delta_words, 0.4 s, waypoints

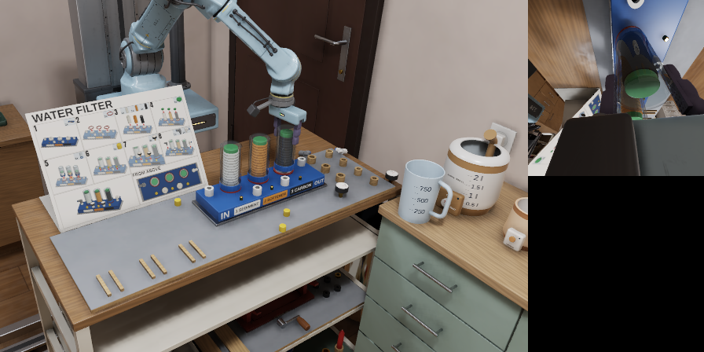R 74 620 1295, -1 100 1, 73 1 -68, 57. Base. Camera 1584, 3 51 86, 100 -5 0

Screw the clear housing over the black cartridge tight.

R right 22 away 7 cw 47 tipleft 1 close 6 B500500500
